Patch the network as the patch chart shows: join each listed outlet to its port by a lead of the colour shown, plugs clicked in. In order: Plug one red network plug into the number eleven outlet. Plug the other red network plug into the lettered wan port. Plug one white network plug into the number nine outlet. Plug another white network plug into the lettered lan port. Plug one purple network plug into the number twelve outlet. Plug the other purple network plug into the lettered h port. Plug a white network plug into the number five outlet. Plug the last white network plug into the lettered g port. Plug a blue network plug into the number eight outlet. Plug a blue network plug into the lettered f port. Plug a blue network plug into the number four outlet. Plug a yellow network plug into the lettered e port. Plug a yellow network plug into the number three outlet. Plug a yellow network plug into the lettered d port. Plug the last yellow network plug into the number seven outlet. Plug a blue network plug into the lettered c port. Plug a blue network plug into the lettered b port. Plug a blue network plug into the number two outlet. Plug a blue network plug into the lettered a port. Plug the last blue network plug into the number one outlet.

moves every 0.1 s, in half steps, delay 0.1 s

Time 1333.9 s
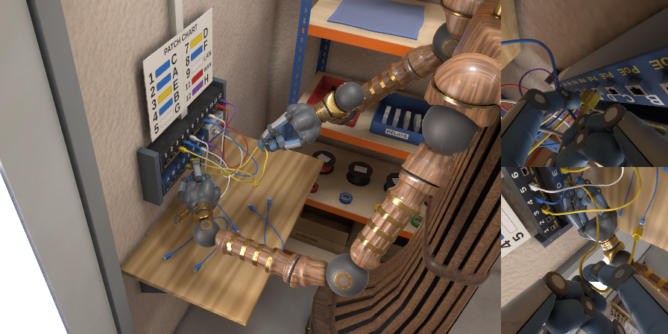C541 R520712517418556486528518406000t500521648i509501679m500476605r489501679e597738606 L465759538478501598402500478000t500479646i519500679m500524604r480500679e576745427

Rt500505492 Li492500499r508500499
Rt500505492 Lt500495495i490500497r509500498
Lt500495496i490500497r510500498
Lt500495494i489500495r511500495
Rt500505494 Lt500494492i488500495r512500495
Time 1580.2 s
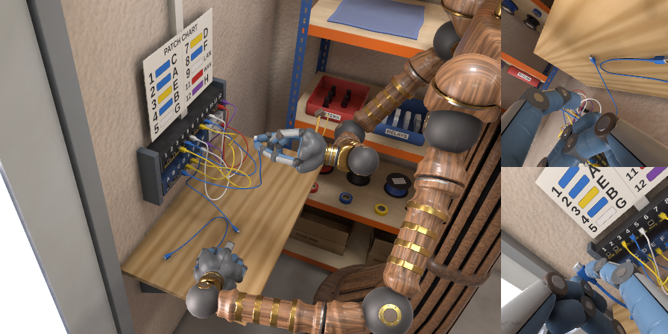C541 R517699503403503525503600499000t500521646i514501681m500476605r486501681e601744577 L497773459518550585471585456000t500467616i520500679m499508648r480500679e586721388

L511522493492500483500
L510514495495500488500t500499504
Lt500499505
hold
Lt500499506
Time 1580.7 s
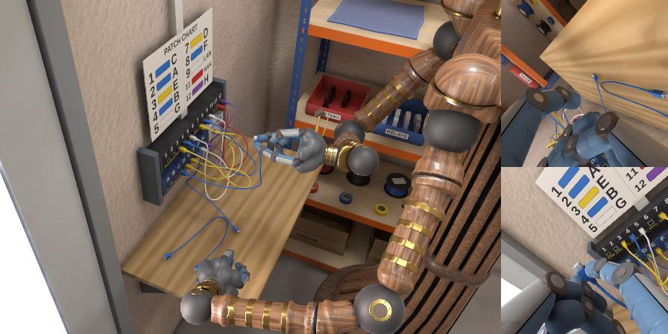C541 R517699503403503525503600499000t500521647i514501681m500476604r486501681e601744577 L499779457526551582484586451000t500467616i520500679m499508648r480500679e582719388

hold
L502498500
L501494490t500499503
L500488476
L496482458
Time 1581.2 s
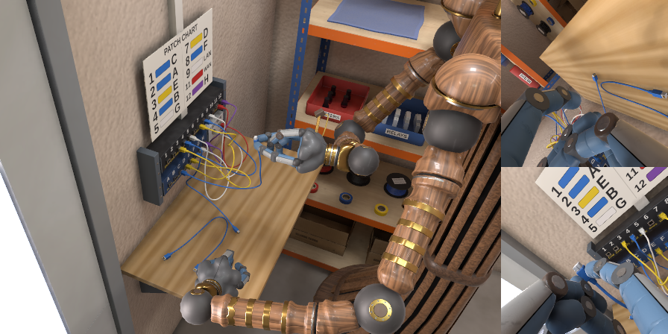C541 R517699503403503525503600499000t500521646i514501681m500476605r486501681e601744577 L499778457526551582484586451000t500467616i520500679m499508648r480500679e582719388

L495478442t500499504
L493472426t500499505e485476489
L492468414e481470488
L492466412t500499506e475464486
L490466413e471462489
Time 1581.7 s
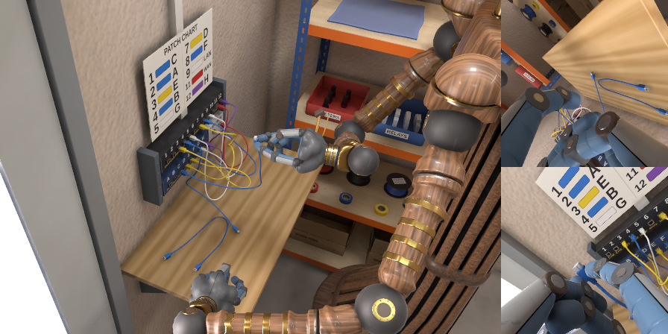C541 R517699503403503525503600499000t500521647i514501681m500476604r486501681e601744577 L497772438526551582484586451000t500467616i520500679m499508648r480500679e581713384

L491470424e469466493
L495474438498502498500t500499503e470470499
L498480456
L499486470
L501494486t500499504
